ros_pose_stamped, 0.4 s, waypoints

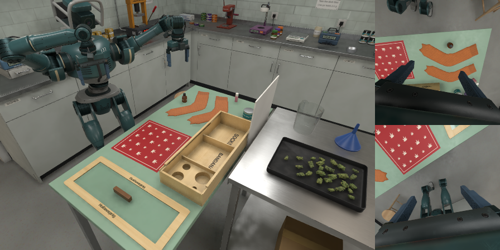R 403 -97 312, 0 0 -100, 0 -100 0, 110. L 441 360 303, 0 0 -100, 0 100 0, 110. Base. Camera 1440 -363 763, -63 50 -59, 62 78 0
right_pose: {position: {x: 0.4026, y: -0.0967, z: 0.3122}, orientation: {x: -1.000, y: 0.000, z: -0.002, w: 0.001}}
right_gripper: {position: 0.1100}
left_pose: {position: {x: 0.4413, y: 0.3601, z: 0.3028}, orientation: {x: 0.000, y: 1.000, z: 0.001, w: 0.002}}
left_gripper: {position: 0.1100}
base: {forward: 0.0000, left: 0.0000, turn_left: 0.000}

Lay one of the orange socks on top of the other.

right_pose: {position: {x: 0.4054, y: -0.0952, z: 0.3113}, orientation: {x: -1.000, y: 0.000, z: 0.000, w: 0.000}}
left_pose: {position: {x: 0.4441, y: 0.3617, z: 0.3009}, orientation: {x: 0.000, y: 1.000, z: 0.000, w: 0.000}}
base: {forward: 0.0748, left: 0.0326, turn_left: 0.079}
